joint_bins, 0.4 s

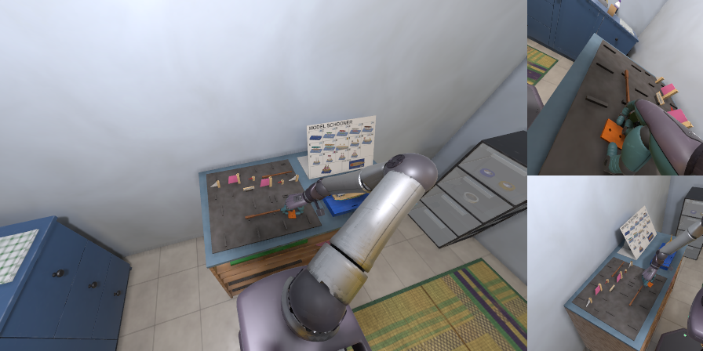R joints 62 64 34 99 8 38 -121, 449 -132 5, 1 3 -100, 30 95 3, 20, tips 16 22 106, 17 69 107, 6 43 74, -10 40 66, -21 39 60. Torso joints 726. Base. Head -16 47. Camera 35 130 812, 64 -19 -74, -27 -96 0

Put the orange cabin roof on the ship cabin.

128 127 128 128 128 128 128 10 129 132 127 128 124 127 128 128 125 128 128 125 129 129 126 128 128 128 128 128 128
